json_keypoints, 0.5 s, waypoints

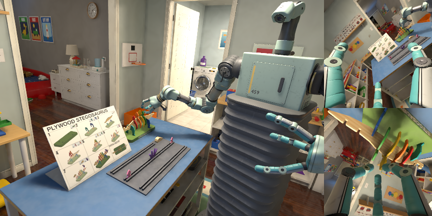R 184 -736 192, 24 -72 -65, 95 31 1, 24, tips 0 -20 146, 17 10 146, -17 10 147. L 437 148 415, 12 -99 -7, -98 -11 -16, 142, tips 0 82 147, 71 -41 147, -71 -41 147. Base. Camera 989 287 652, -65 -69 -32, -74 67 7
{"right": {"points": [155.1, -649.5, 270.4, 163.1, -742.7, 192.0, 204.5, -729.1, 192.3], "thumb": [0.0, -19.8, 146.5], "index": [17.1, 10.2, 146.5], "middle": [-17.2, 9.7, 146.8]}, "left": {"points": [422.4, 266.7, 423.3, 357.9, 138.9, 401.6, 516.8, 157.0, 427.9], "thumb": [0.0, 82.0, 146.6], "index": [71.1, -41.1, 146.5], "middle": [-71.1, -41.1, 146.5]}, "base": [0.0, 0.0, 0.000]}

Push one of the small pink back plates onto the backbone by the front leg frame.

{"right": {"points": [214.4, -507.1, 243.8, 274.3, -579.0, 165.6, 300.6, -544.1, 165.9], "thumb": [0.0, -20.1, 145.8], "index": [17.0, 10.0, 146.2], "middle": [-17.1, 9.5, 146.8]}, "left": {"points": [422.4, 267.6, 423.0, 357.9, 139.8, 401.3, 516.8, 157.9, 427.8]}}
